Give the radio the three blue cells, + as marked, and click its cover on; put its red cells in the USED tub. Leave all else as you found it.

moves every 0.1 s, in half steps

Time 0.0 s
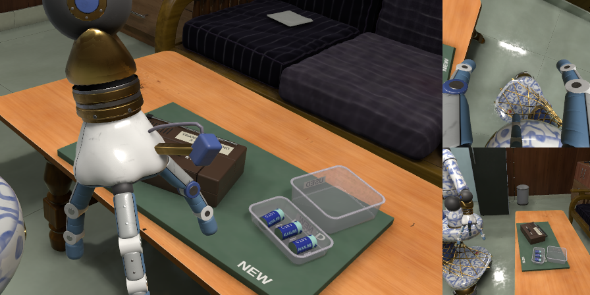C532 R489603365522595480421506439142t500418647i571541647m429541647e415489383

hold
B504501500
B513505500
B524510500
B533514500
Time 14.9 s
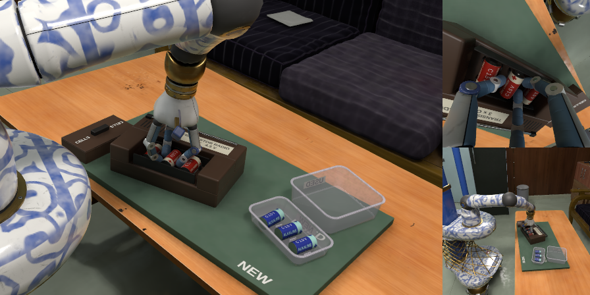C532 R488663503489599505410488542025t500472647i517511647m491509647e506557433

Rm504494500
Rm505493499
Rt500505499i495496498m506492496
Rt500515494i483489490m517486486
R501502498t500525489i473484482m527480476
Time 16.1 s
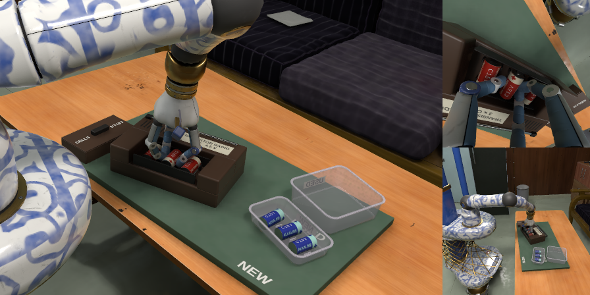C532 R489662503489599504410488542014t500473646i508507643m497508645e506557432

R504456500503504499500e502474481
R513440500504510495500e499458479
R540436499508530488500e493440472
R571442495513550482500e489432466
R590454491522566477500e486432463
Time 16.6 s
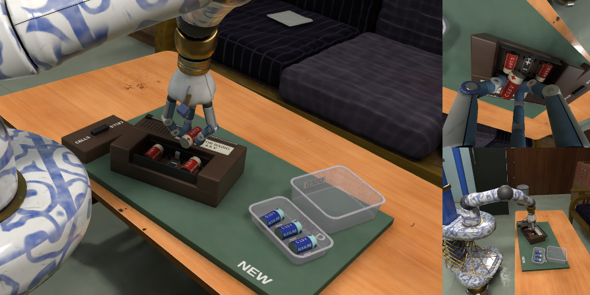C532 R500647503502599514425492566014t500473646i508507643m498508645e505544426

R602468490528574478500
R608478491534576483500
R612484493536578488500e491472481
R616490492536578495500e502496481
R618496493535578501500e512516484
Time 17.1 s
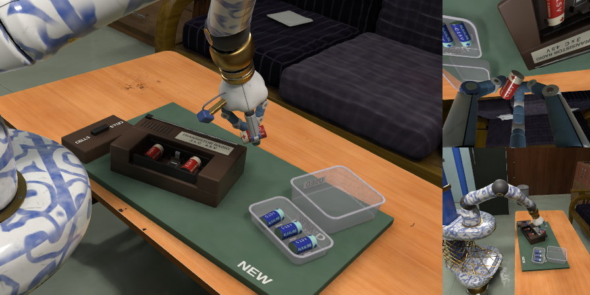C532 R528643501528591530478475594014t500473646i508507643m498508645e503534419

R620502494533576509500
R622508495528576515500
R622514495523576522500
R617518495520574523500e524572509
R613524495518572524500e521584521
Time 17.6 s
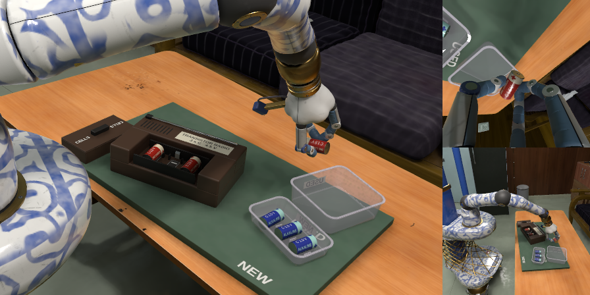C532 R564646499536589527555457572014t500473646i508507643m498508645e509548418

R603530497515566520500e513588535
R574534497511548514500
R545534499506530507500
R522522499503514504500
hold
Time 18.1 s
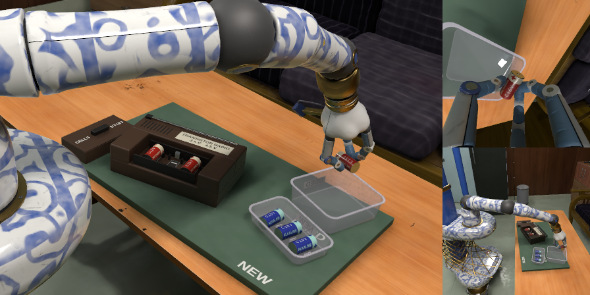C532 R579653498534592522579460547014t500473646i508507643m498508645e511566425

hold
hold
R500522496501502498500
R500542491501504498500
R498550495
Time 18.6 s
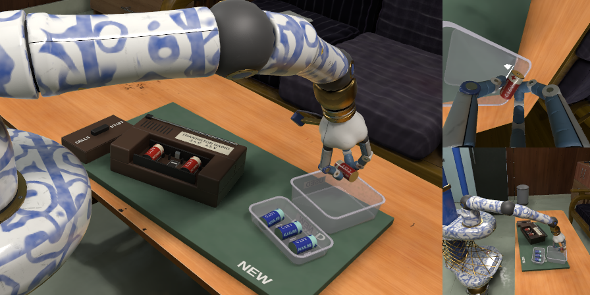C532 R579658497535591521579459546014t500473646i508507643m498508645e511568425

R499548497
R500548500
R500546500
R500536500
R500524500
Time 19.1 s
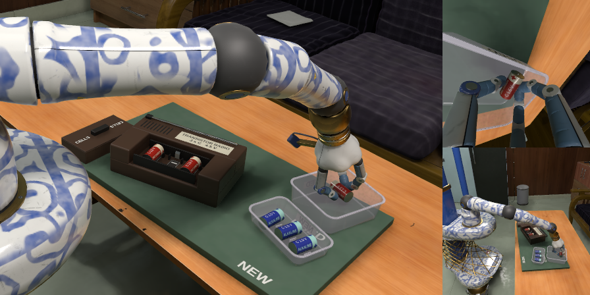C532 R579671497535591521579459546014t500473646i508507643m498508645e510576428

R497514501
hold
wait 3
R500504500t500518493i486489490m518486486
R500502500t500504499i496497498m504496497
R498502499t500499500i501500500m499500500
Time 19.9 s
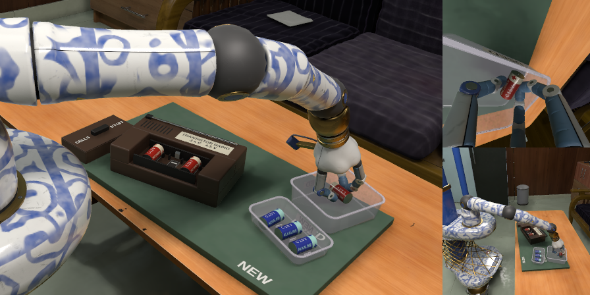C532 R579671497535591521579459546016t500473646i508508643m497509646e510577428

Rt500498500i501500500m499500500
R498502499t500497500i501500500m499499499
R498498499t500497500i502500499m499499499
R498478499t500493501i509503501m492501500
R498452499t500492501i514504502m484504500e506466483
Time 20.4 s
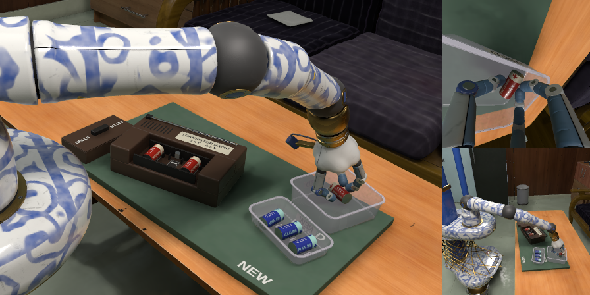C532 R578669497535591521579459546023t500469646i512510643m494511646e510575428

R494428499502504501500t500495501i511503503m482504501
R483416499504506502500t500501500
R458416500510512502500t500504500
R434426500516520503500t500505500i502501501m498500500e492400465
R408444499522528504500t500504500e480396471
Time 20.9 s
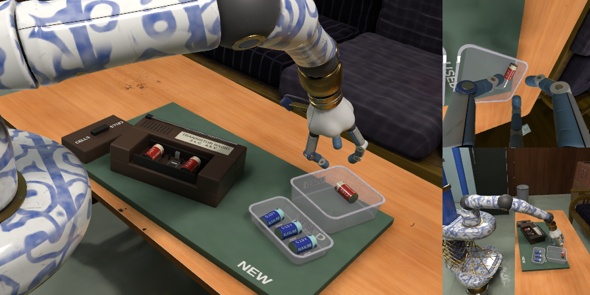C532 R572650497536590524582457537041t500468647i522513646m476514647e510553420

R390462499526532506500t500504500e468398487
R381476500524536509500e463412505
R378486501518538513500
R377496504508540515500
R377502504497542516500
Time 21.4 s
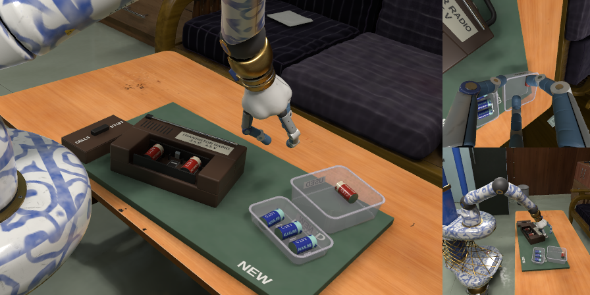C532 R539642497540588527591460496039t500472647i524514647m476514647e500531422

R378510505485544517500
R378516507478546518500e475508568
R382524507474546514500e477526578
R394530506473542511500
R422536506479532508500
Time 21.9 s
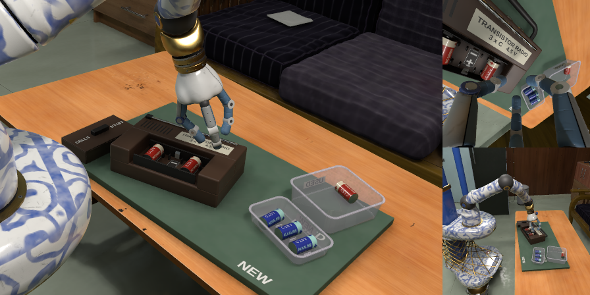C532 R510646497534594498589468468039t500472647i524514647m476514647e493533440

R452536504487520505500
R477522502494510504500
hold
hold
hold
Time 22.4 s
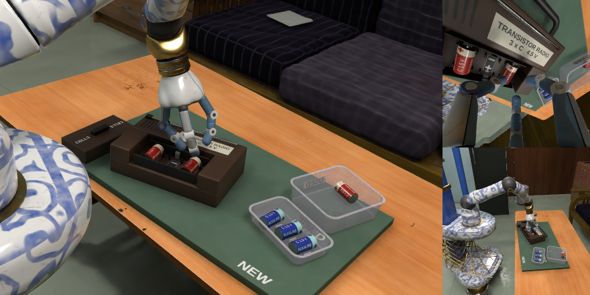C532 R501652498529595486585467459039t500472647i524514647m476514647e492538446

R502516496500498500500
R503530493500496500500
R503536495
R501536498
R500530500
